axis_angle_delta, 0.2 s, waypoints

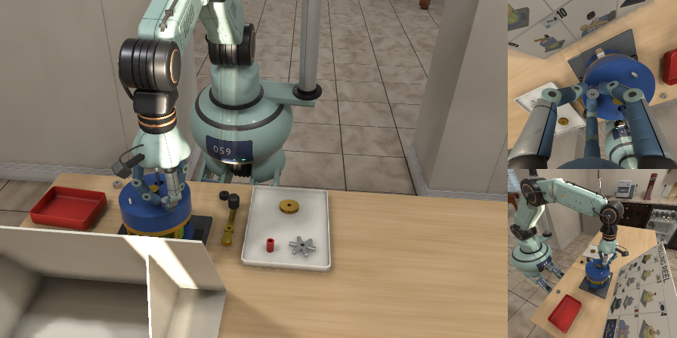R 591 44 145, 0 -1 -100, -75 -66 1, 18, tips 0 -16 147, 15 9 147, -15 8 147. Base. Camera 1197 334 661, -80 -18 -57, -22 98 0

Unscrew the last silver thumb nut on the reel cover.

position: -0.1 0.0 0.0; rotation: 0.00 0.00 1.00 28.0; gripper: 0.2; thumb: 0.0 0.7 -0.4; index: -0.7 -0.6 -0.5; middle: 1.0 -0.5 -0.6
